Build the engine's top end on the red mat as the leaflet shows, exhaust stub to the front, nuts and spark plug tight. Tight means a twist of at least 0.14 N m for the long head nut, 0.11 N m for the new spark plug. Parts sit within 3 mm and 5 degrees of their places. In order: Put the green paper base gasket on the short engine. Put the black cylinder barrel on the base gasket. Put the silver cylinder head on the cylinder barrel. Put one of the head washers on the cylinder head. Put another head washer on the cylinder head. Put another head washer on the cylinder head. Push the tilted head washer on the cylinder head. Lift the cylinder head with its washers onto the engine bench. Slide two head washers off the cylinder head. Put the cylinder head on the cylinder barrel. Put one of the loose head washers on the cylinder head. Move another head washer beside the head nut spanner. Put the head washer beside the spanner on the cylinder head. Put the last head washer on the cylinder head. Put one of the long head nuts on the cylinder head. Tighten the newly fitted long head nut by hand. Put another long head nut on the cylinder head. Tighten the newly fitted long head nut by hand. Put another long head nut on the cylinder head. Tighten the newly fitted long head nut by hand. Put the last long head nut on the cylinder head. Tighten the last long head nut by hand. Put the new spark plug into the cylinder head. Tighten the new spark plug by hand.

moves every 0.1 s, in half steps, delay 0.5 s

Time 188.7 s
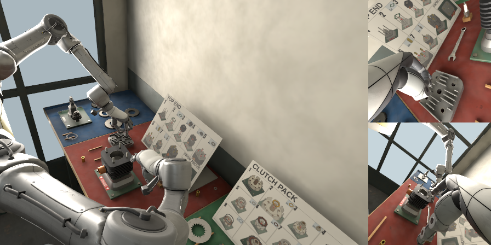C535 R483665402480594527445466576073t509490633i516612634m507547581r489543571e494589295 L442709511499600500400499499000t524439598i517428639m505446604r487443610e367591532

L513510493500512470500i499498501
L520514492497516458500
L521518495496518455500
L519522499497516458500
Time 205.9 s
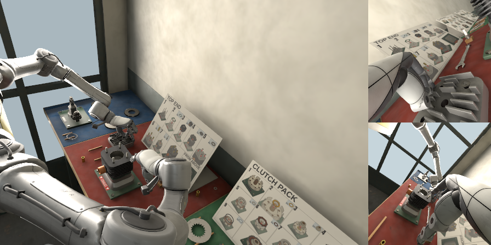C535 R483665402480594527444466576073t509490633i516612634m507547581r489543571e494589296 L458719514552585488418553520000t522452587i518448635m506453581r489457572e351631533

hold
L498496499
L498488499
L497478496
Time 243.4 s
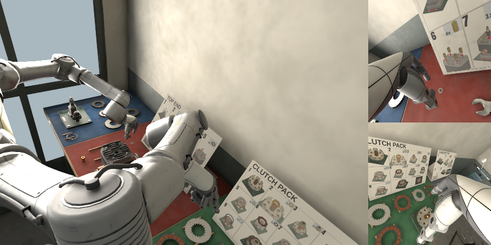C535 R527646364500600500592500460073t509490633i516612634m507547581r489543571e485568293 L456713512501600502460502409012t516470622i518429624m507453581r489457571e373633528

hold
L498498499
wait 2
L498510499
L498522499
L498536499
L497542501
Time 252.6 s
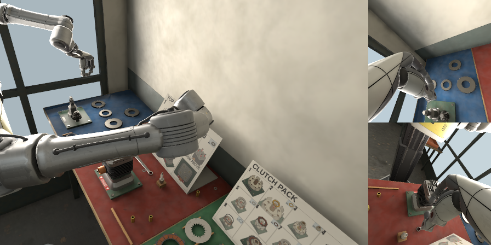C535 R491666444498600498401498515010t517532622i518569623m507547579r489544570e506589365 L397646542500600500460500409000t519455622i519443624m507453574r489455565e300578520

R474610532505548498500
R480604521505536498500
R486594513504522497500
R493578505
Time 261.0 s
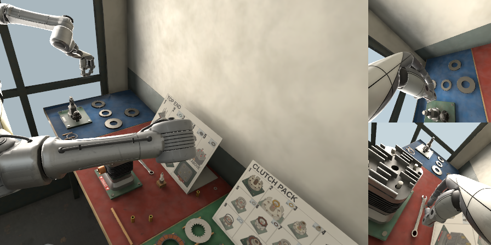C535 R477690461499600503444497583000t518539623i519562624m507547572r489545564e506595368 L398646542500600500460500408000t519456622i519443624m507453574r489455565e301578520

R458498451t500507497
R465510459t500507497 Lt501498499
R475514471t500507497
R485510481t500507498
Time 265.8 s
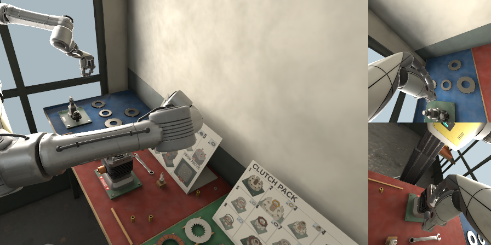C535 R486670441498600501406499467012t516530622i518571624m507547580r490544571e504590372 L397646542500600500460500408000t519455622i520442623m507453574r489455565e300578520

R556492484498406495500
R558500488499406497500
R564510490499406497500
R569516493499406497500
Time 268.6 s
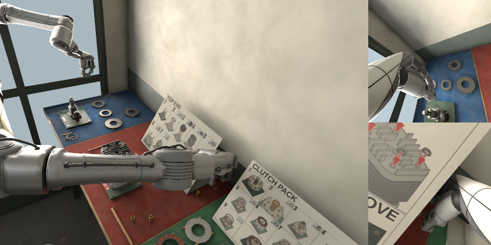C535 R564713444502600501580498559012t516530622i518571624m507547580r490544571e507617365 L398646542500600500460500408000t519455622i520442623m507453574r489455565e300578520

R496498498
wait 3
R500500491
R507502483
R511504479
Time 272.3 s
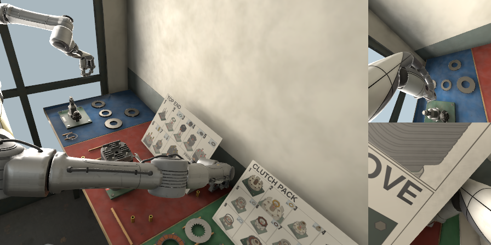C535 R564725445502600501580498559000t518540623i519564624m507547580r490544571e505627367 L397646542500600500460500408000t519455622i520442623m507453574r489455565e300578520

R498478490m500501497r500501498
R500474487
R500476482i501496498
R502476483
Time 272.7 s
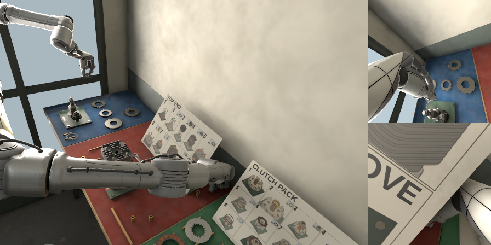C535 R565725444502600501580498559000t518540623i519564624m507547575r490544567e505627367 L398646542500600500460500408000t519455622i520442623m507453574r489455565e300578520

R500484487
hold
hold
hold
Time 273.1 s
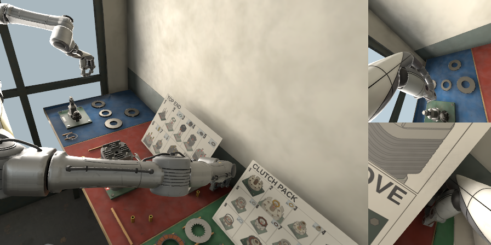C535 R565721443502600501580498559000t518540623i518564625m507548573r490544565e506624365 L398646542500600500460500408000t519455622i520442623m507453574r489455565e300578520

hold
R485486494
R471472487e505450496
R457452480501502498500e507420495
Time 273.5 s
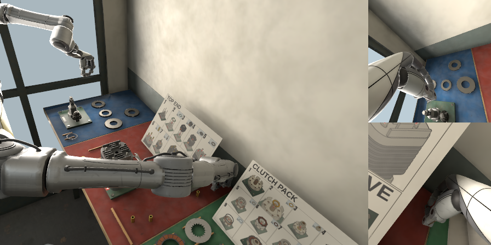C535 R566718441502600501580498559000t518540623i519563624m507548572r490545565e507621363 L398646542500600500460500408000t519455622i520442623m507453574r489455565e300578520

R444442473500504500500e505412487
R436438471499506502500t500504498m500500501e502420474
R435438473i501495497r500500499
R433440477497504501500t501505498m500500499
R431444482497506501500i501494497m500500498r500501498
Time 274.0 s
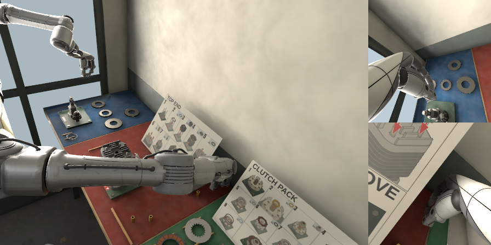C535 R563716440502600501580497559000t518540623i519563624m507548572r490545565e508616362 L398646542500600500460500408000t519455622i520442623m507453574r489455565e300578520

R425450492499506502500m500500497
R422456502499506502500r499501498
R420462515497506501500
R419468521497508501500
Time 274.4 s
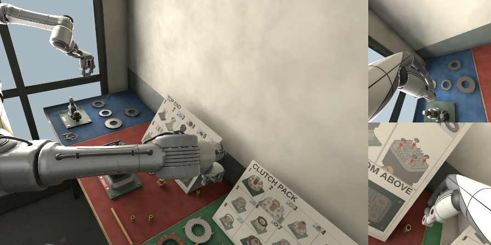C535 R550703435503600502582496557000t518539623i519563624m507548573r490545565e508595355 L397646542500600500460500408000t519455622i520442623m507453574r489455565e300578520

R418472527497508501500
R420472528499508502500
R418472527499506502500e488480548
R419472525500506500500
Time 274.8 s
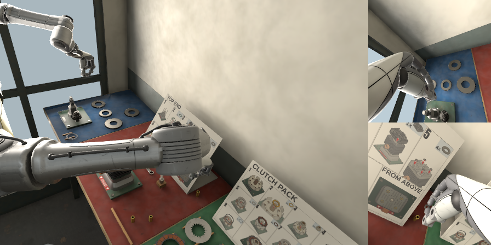C535 R537694434503600503584496554000t518539623i519563624m507548570r489546563e507588352 L398646542500600500460500408000t519455622i520442623m507453574r489455565e301578520

R418474527498506499500
R420474528498508499500
R420472528499508502500
R421472526499508502500
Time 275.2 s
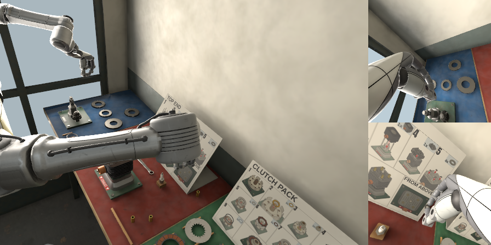C535 R518687440502600502588497548000t518539623i519563624m507548570r489546562e505583360 L398646542500600500460500408000t519455622i520442623m507453574r489455565e301578520

R421474526500506500500
R421474526500506500500
R419478525500506500500i501495498
R418482523499506502500
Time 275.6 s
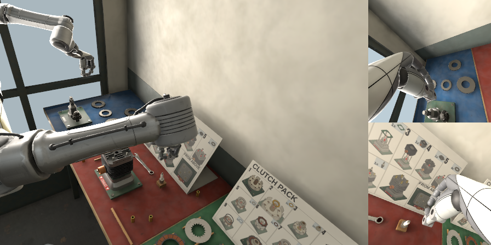C535 R502682447503600501590497544000t518539623i519563624m507548570r489546562e502580370 L397646542500600500460500408000t519455622i520442623m507453574r489455565e301578520

R416490519e463494566 Lt500499499
R415496516500502500500e459498569
R414502514e464508565
R418506511e462516564
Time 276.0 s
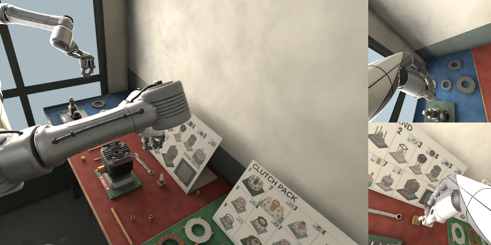C535 R487677452503600501592497540000t518539623i519563624m507548570r489546562e499578379 L398646542500600500460500408000t519455622i520442623m507453574r489455565e301578520

R431514507
R445518505 Lt500498500
R463516501499500502500t500504499
R478512500i500496498m500500502r501499501
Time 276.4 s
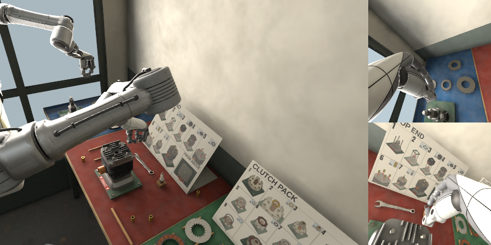C535 R470675457503600501593497537000t518539623i519563624m507548570r489546562e492576393 L398646542500600500460500408000t519456622i520442623m507453574r489455565e301578520

R489506499r501499502
Rm500500502
Rm500500502r500500502
hold
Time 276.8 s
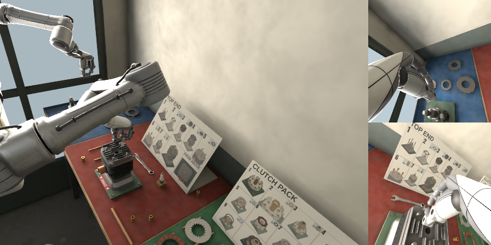C535 R454678460503600501593497537000t518539623i519563624m507548570r489546562e484580405 L397646542500600500460500408000t519456622i520442623m507453574r489455565e301578520

hold
hold
R500500496
R502500496
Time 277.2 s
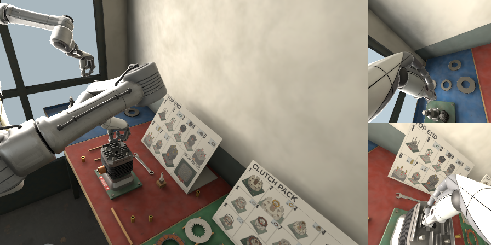C535 R452679460502600501593498537000t518539623i519563624m507547572r489545564e483581407 L398646542500600500460500408000t519455622i520442623m507453574r489455565e301578520

hold
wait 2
R500500496
R500502496
R499506497
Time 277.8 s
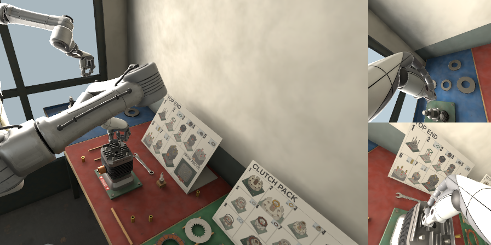C535 R452680460502600501593498537000t518539623i519563624m507547573r489545565e483581406 L397646542500600500460500408000t519455622i520442623m507453574r489455565e301578520

R499508497
R499508497
R499506497
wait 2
Rt500503499i500497499
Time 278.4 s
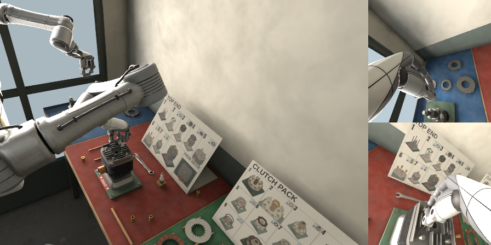C535 R453680460502600501593498537000t518539623i519563624m507547573r489545565e484582406 L397646542500600500460500408000t519455622i520442623m507453574r489455565e301578520

Rt500501500i500499500
Rt500499500i500501500
hold
Rt500498500i500501500
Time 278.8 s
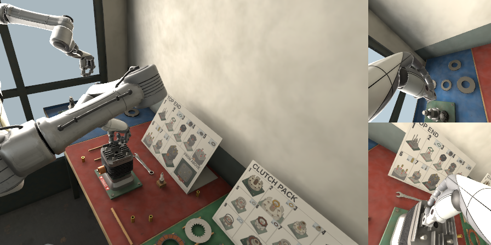C535 R453682460502600501593498537000t518539623i519563624m507547573r489545565e483583407 L398646542500600500460500408000t519455622i520442623m507453574r489455565e301578520

Rt500498500i500502500
Rt499495500i499503500
Rt498490500i499506500m500500502r500499502
Rt498488500i499506500r500499504
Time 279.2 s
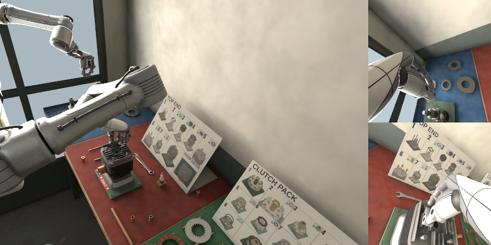C535 R453682460502600501593498537000t518540623i519564624m507547573r489545565e483583407 L398646542500600500460500408000t519455622i520442623m507453574r489455565e301578520

Rt498489500i499503500m500500502r500499505
Rm500500505
Rr500500502
R499498497m500500502r500500501
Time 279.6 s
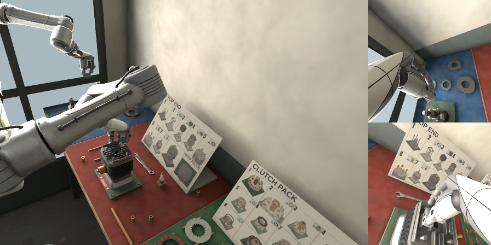C535 R453682460502600501593498537003t517537622i518567624m507547573r489545565e483583407 L398646542500600500460500408000t519455622i520442623m507453574r489455565e301578520

R499488497t500498501i500500499m500500501
R499476497t500499501
R499464497t500503501m500500501
R500460496t501504500
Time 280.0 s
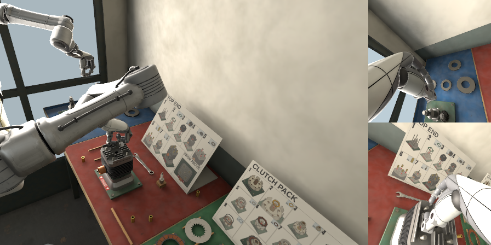C535 R453682460502600501593498537015t516528621i518571624m507547578r489544570e484583407 L398646542500600500460500408000t519455622i520442623m507453574r489455565e301578520

R500472496t501504500
hold
hold
hold
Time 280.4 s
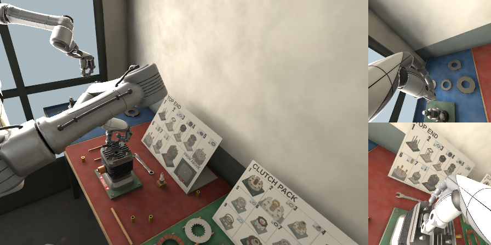C535 R453680460502600501593498537017t516526622i518571623m507547579r489544571e484581406 L398646542500600500460500408000t519455622i520442623m507453574r489455565e301578520

Rt500499501i500501502
Rt498493506i498510508
Rt496479512i498525513
Rt494467510i499531509
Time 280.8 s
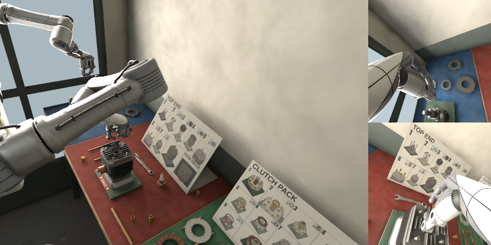C535 R453674460502600501593498537013t516530622i518571623m507547580r489544571e484577405 L397646542500600500460500408000t519455622i520442623m507453574r489455565e301578520

Rt495469504i501525503
Ri501516498
Rt499491498
hold
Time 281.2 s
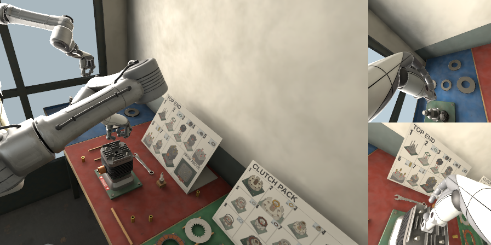C535 R453674460502600501593498537020t515526627i516578629m507547580r489544571e484577405 L398646542500600500460500408000t519455622i520442623m507453574r489455565e301578520

hold
R478490502500488500500t501504501i500497501
R455486508500472500500t501508501i500493501
R426496516500458500500t502510501i500490501
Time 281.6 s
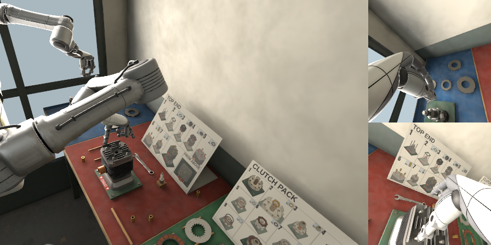C535 R453674460502600501593498537071t509492634i516611635m507547580r489544571e484577405 L398646542500600500460500408000t519455622i520442623m507453574r489455565e301578520

R408516520500450500500t502510500i500490500
R406542521499452502500t502509500i500490500
R414564518501458503500t502509500i500490500
R419578517501464503500t502509500i500490500
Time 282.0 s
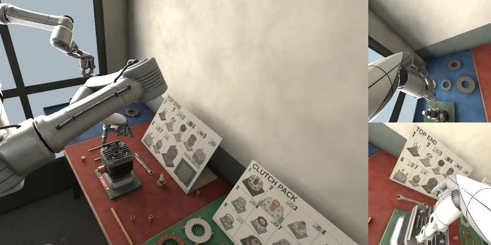C535 R448673461502600501589498545067t509494634i516608635m507547580r489544571e482576406 L398646542500600500460500408000t519455622i520442623m507453574r489455565e301578520

R420580515501466503500t502509500i500490500
R422580516501466503500t502509500i500489500
R425580515501466503500t502509500i500489500
R437574512500472500500t502508500i500489500
